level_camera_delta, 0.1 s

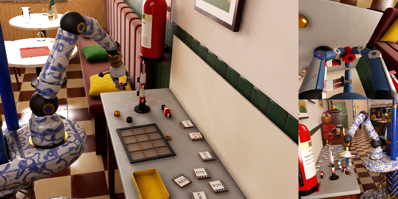R -125 724 1536, 12 94 33, 11 -34 93, 26, tips 0 -19 144, 18 8 145, -22 12 146. Base. Camera 841, 2 46 89, 100 -4 0

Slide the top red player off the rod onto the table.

R486545506496496509485t500504498i488501495m515492493 B500500500
